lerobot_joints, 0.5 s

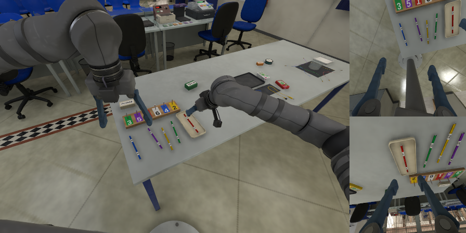R joints 68 33 -74 107 77 -85 -116, 601 -42 135, 47 30 -83, -54 84 0, 60. L joints 102 50 -81 129 -115 123 -133, 373 183 291, 0 0 -100, 16 -99 0, 124. Camera 99 8 626, 68 7 -73, 10 -100 0
{"right_j1.pos": 67.8, "right_j2.pos": 33.2, "right_j3.pos": -73.9, "right_j4.pos": 106.8, "right_j5.pos": 77.0, "right_j6.pos": -85.0, "right_j7.pos": -116.2, "right_grip.pos": 48, "left_j1.pos": 102.3, "left_j2.pos": 49.9, "left_j3.pos": -80.7, "left_j4.pos": 128.7, "left_j5.pos": -114.8, "left_j6.pos": 123.5, "left_j7.pos": -133.0, "left_grip.pos": 100}

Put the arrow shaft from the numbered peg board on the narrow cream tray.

{"done": true}
